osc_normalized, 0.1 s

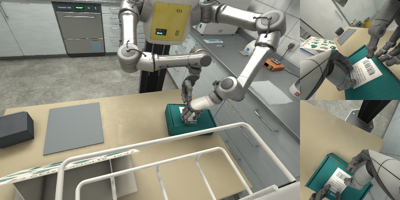R 548 65 112, 82 -5 -58, -57 4 -82, 23, tips 15 31 134, 25 70 135, 6 70 135, -11 70 131. L 650 57 93, 7 -1 -100, -3 100 -1, 29, tips 15 -28 134, 25 -73 135, 6 -74 136, -12 -74 132. Base. Camera 1089 -269 686, -68 16 -72, 11 99 12

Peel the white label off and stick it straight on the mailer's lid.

[-0.056, -0.067, 0.060, 0.000, 0.000, 0.000, 0.25, -0.004, -0.021, 0.000, 0.000, 0.022, 0.000, 0.000, 0.019, 0.000, 0.000, 0.023, 0.000, 0.000, -0.002, 0.034, 0.000, 0.000, 0.000, 0.42, 0.000, 0.000, 0.000, 0.000, 0.000, 0.000, 0.000, 0.000, 0.000, 0.000, 0.000, 0.000, 0.000, 0.000, 0.000]
